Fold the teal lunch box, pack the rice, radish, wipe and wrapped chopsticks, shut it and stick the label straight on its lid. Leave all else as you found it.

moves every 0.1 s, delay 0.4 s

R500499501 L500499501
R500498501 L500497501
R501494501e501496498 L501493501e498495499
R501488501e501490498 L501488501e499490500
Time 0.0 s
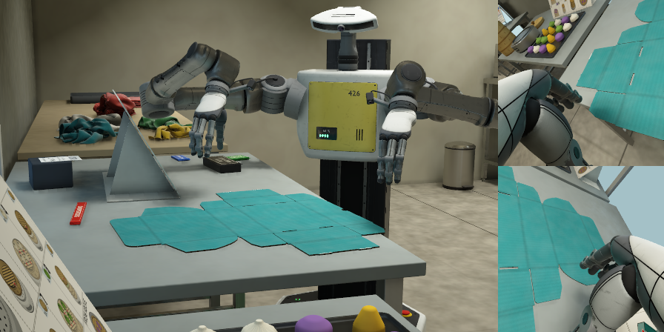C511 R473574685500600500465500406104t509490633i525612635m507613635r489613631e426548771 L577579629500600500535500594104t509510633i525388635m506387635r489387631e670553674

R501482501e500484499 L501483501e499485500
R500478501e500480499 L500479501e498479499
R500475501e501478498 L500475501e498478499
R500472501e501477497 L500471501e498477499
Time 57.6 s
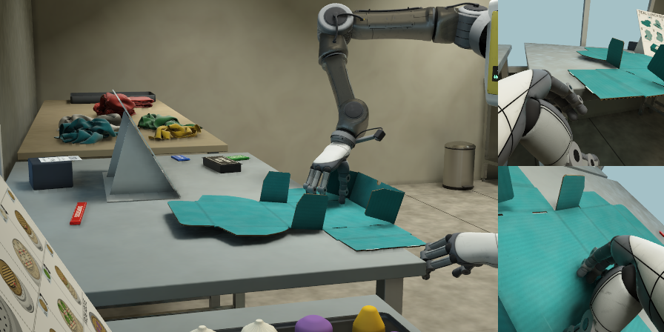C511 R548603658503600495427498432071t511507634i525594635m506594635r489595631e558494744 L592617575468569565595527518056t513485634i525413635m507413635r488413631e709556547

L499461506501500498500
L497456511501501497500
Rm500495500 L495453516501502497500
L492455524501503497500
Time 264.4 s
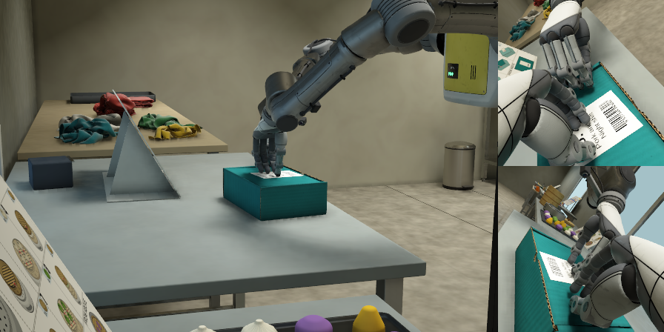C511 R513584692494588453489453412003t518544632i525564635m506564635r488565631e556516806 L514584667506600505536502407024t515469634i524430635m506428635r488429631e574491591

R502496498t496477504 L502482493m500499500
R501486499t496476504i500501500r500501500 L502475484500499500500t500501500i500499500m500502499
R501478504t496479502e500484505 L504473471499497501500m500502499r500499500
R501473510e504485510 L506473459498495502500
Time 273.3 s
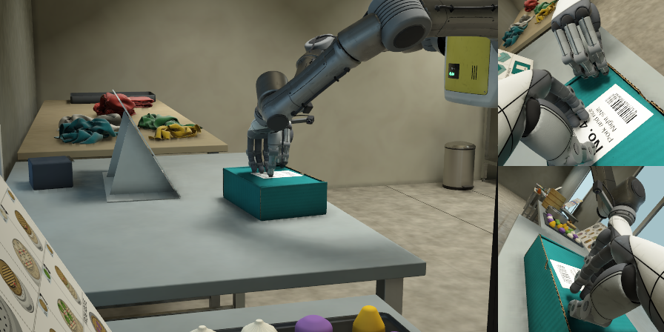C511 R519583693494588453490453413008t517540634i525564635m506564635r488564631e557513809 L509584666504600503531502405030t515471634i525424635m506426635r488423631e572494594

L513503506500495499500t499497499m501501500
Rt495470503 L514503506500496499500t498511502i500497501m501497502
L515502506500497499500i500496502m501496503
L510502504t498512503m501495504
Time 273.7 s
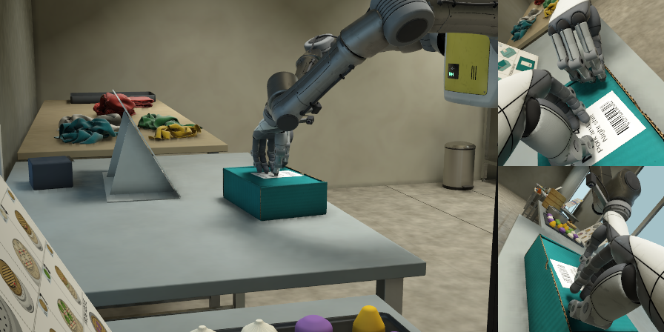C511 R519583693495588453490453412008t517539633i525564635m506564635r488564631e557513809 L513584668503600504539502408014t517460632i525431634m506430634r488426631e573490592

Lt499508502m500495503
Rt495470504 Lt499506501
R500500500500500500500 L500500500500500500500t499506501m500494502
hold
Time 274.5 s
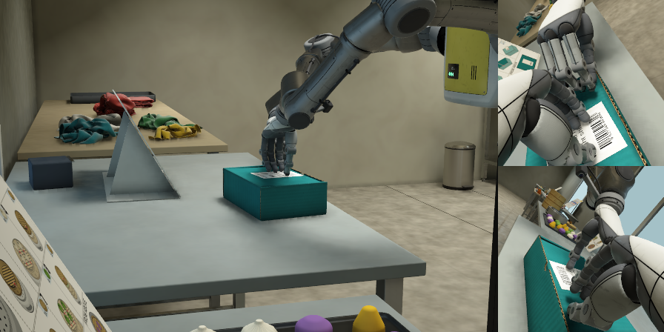C511 R518582692494588453490452413015t515532635i525564635m506564635r488564631e557512809 L518584671503600504544502410031t514474634i525427636m506427636r488426631e573487592

R502512503t497481501 L507504502500499499500t500498500m500498501
R503515503501500500500t497482501 L513505504
R503515502t497481502 L518505506500499499500t500498500
L517505506500498499500m501499501
Rt496478503 L511504503
R503510498 L505500501
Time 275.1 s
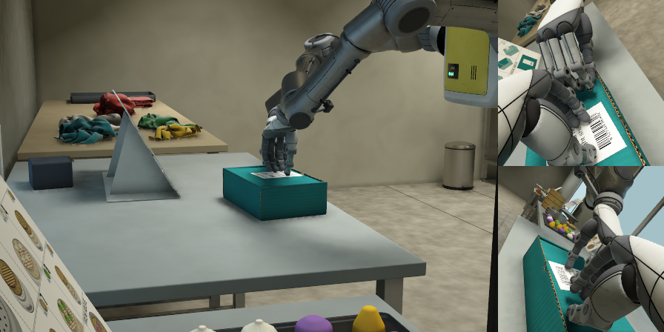C511 R518583693494588453490453413012t516536634i525564635m506564635r488564631e558513809 L519584671503600504544502410030t515473635i525427636m506426635r488426631e573486592

R503505498 L502491499
R503498498500500499500 L502481496t500501500i500498500m500498501r500499500
R503487499t496477503 L502476490m500500499
R503478503t496479502i500502500m500503500r500502500 L504478483t500502500m499500499
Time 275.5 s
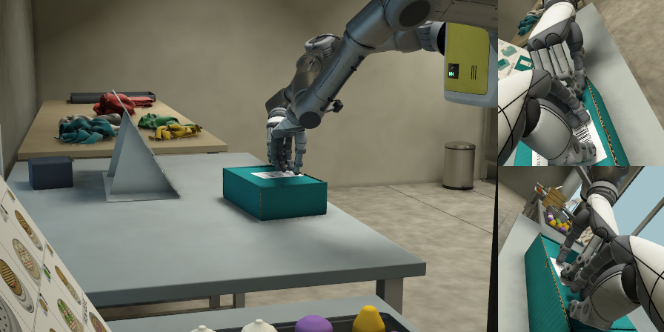C511 R518583694494588453490453412008t517539633i525564635m506564635r488564631e558513809 L524584674503600504546502411028t515471634i525427636m507426636r488426631e573484592

R501477506t499492501 L505480475499499500500t499503500i500497500m499498499r500497500
R499482510t502511499i500504500m500504500r500504500 L506482469499498501500t500502500i500499500m500499500r500499500
R498487512t503516498m500503500e508501510 L505484467t499504500i500496500m500497500r500496500
R497490514i500503500r500503500e509505510 L505484467499499500500t500501500i500499500m500499500r500499500
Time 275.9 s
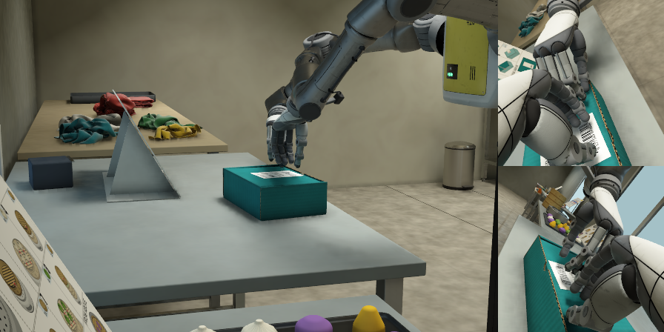C511 R519580694495588454490453412027t513520636i525564635m506564635r488564631e557507810 L525577671504600504546502411030t515472635i525426636m507425636r488425631e577476589

R496491515t501504499i500503500m500503500r500504500e510506511 L505484467499499500500t499504500i500496500m500496500r500496500
R496491516e510505511 L505484468499499500500t500501500i500499500m500499500r500499500
R497490516t500497500i500504500m500505500r500504500 L505484468499499500500t499504500i500496500m500496500r500496500
R497491516t500499500i500502500m500502500r500501500 L505484468499499500500t500501500i500499500m500499500r500499500
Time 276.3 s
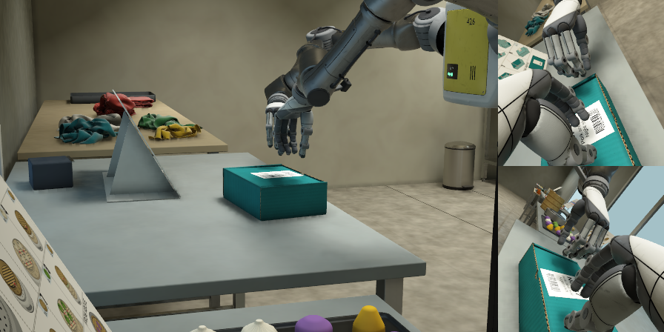C511 R517572699494588453490453412023t515528635i525568635m506568635r488568631e561506815 L526569657502600503548502412036t514476635i525423636m506423636r488422631e585470579

R496491516t499496500i500505500m500504500r500504500 L505484468499499501500t499504500i500497500m500497500r500496500
R496492515t500499500i500501500m500501500r500501500 L505484468499499501500t500501500i500500499m500500499r501499500
R496492516t499496500i500504500m500504500r500504500 L505484468499498500500t499504500i500497500m500496500r501496500
R496491516t500499500i500501500m500501500r500501500 L505485469t500501500i500499500m500499500r500499500
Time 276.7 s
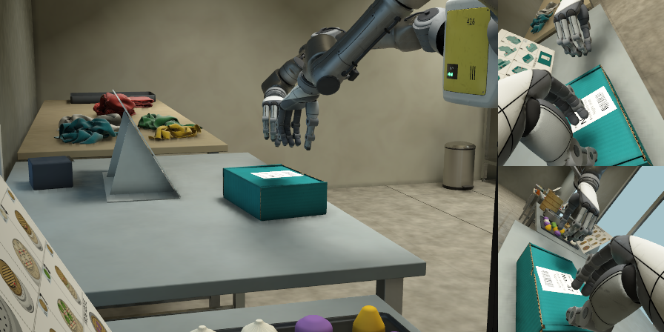C511 R515569706495588453490453412026t515529635i525572635m506572635r488573631e566507820 L528562643502600502549501413043t514478635i525419636m506420636r488419631e595466571

R497491516t499496500i500504500m500504500r500504500 L504487475499499500500t499504499i500496500m500496500r500496500
R496491516t500499500i500501500m500501500r500501500 L503491482t499506499i500494500m500494500r500494500
R496491516t499496500i500504500m500504500r500504500 L501495491t499507500i500492500m500493500r500493500
R496491516t500499500i500501500m500501500r501501500 Lt499505500m500495500
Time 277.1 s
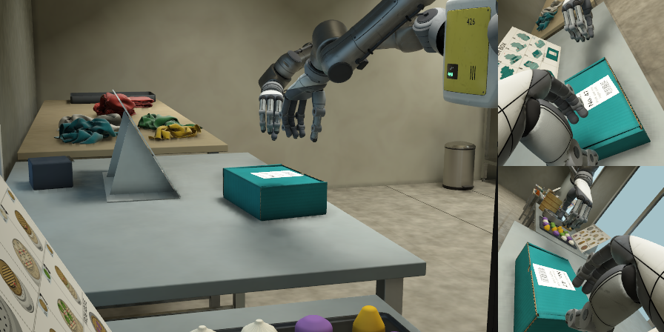C511 R513565713495588453490453412033t515526635i525575635m506575635r488576631e570507824 L530555629501600501551501414048t513481635i525417635m506417635r489416631e605462564

R496491517t499496500i500504500m500504500r501504500e504495504
R496492516t500499500i500501500m500501500r500501500
R497492513t499496500i500504500m500504500r500504500 L502500500
R498494511t499493499i500506500m500506500r500506500
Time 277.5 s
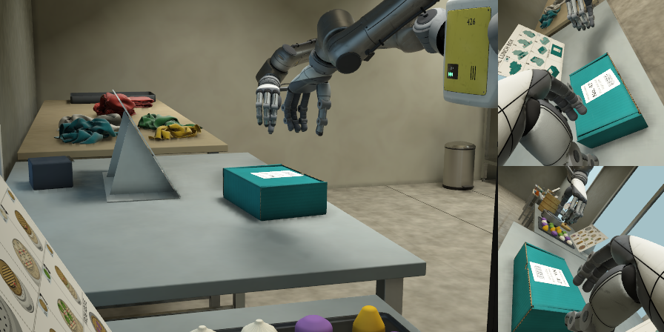C511 R511561720495588453490453412039t514523635i525579635m506579635r488579631e573506827 L531552623500600500552500415061t512488634i525410635m507410635r489410631e608461563

R499496506t499492499i500507500m500507500r500508500
Ri500505500m500505500
hold
hold
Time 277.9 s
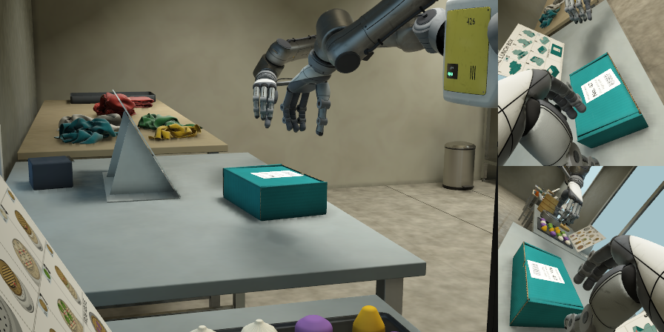C511 R509558727495588453490453412045t514520635i525582635m507582636r489582631e575504829 L531552623501600500552500415064t512489634i525409635m507409635r489409631e608461563

hold
hold
hold
hold
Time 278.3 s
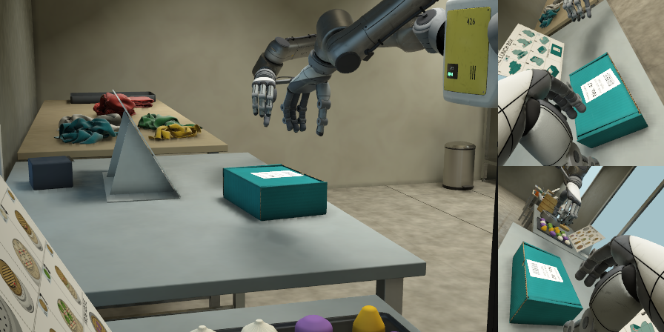C511 R509557728495588453490453412058t513514634i525588635m507588636r489589631e575504829 L531552623501600500552500415064t512489634i525409635m507409635r489409631e608461563

hold
hold
hold
hold
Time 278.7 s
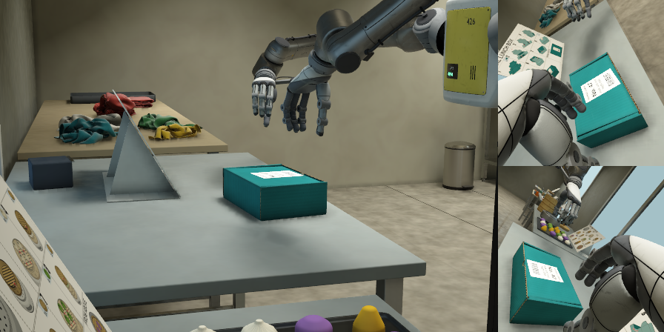C511 R509557728495588453490453412058t513514634i525588635m507588636r489589631e575504829 L531552623501600500552500415064t512489634i525409635m507409635r489409631e608461563

hold
hold
hold
hold
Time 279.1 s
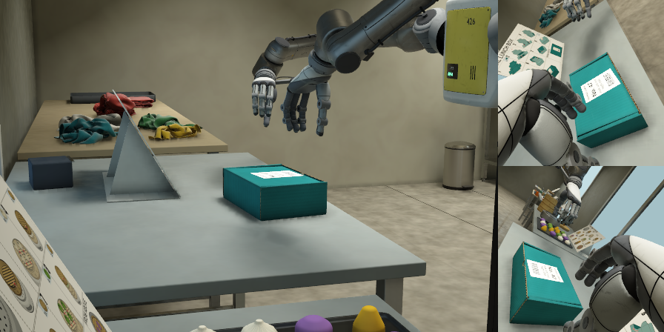C511 R509557728495588453490453412058t513514634i525588635m507588636r489589631e575504829 L531552623501600500552500415064t512489634i525409635m507409635r489409631e608461563

done
